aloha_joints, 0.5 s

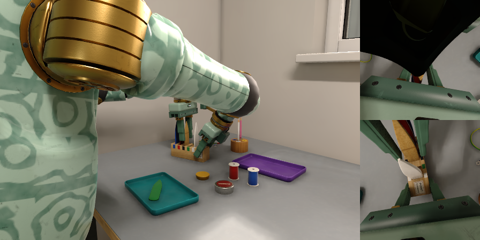R joints 84 8 -82 42 127 -78 -46, 635 -9 810, -3 54 -84, 100 6 0, 44. L joints 80 1 -54 50 95 -121 -8, 631 53 857, 0 -8 -100, -100 -5 1, 35. Torso joints 251. Camera -99 -505 1097, 77 61 -19, 62 -78 -2
[1.399, 0.026, -0.935, 0.866, 1.663, -2.106, -0.134, 0.31, 1.469, 0.138, -1.427, 0.733, 2.211, -1.369, -0.804, 0.40, 0.251]

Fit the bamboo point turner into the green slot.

[1.411, 0.023, -0.932, 0.860, 1.675, -2.120, -0.128, 0.11, 1.468, 0.138, -1.427, 0.731, 2.211, -1.368, -0.807, 0.27, 0.251]
